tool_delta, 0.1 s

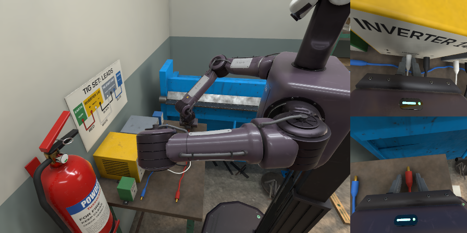R 87 740 949, 10 80 59, 98 0 -17, 38. L -141 711 603, -53 82 23, 16 -17 97, 13. Base. Camera 756, -1 57 82, 100 1 0

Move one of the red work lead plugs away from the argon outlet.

R500500501500500500462 L501501501500500500487 B500500500
